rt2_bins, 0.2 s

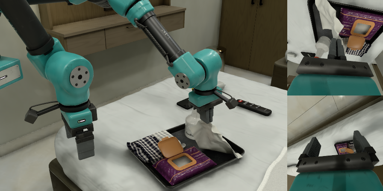R 573 0 734, 0 0 -100, -80 60 0, 94. L 805 360 669, 7 12 -99, -58 -80 -14, 2. Camera 999 -498 1170, -40 81 -44, 90 43 -2

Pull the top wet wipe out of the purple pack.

0 128 128 128 128 128 128 0 117 110 114 123 131 126 251
